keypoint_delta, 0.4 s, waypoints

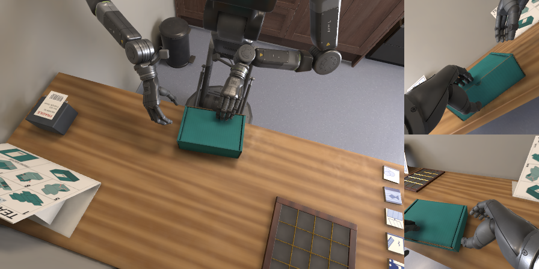R -100 654 384, 57 81 -15, -29 3 -96, 64, tips 15 8 124, 21 86 125, 4 86 125, -12 87 122, -27 89 109. L 84 700 412, -18 85 -50, 29 53 79, 59, tips 15 -10 124, 21 -84 125, 4 -85 125, -13 -84 122, -27 -86 109. Base. Camera 1590, 1 91 41, 100 -1 0

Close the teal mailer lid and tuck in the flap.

R389529525494512473482490469t500500500i500501501m500500500r500500500l500500500 L500502500499498498501503504t500500500i500500500m500507500r500500500 B500500500
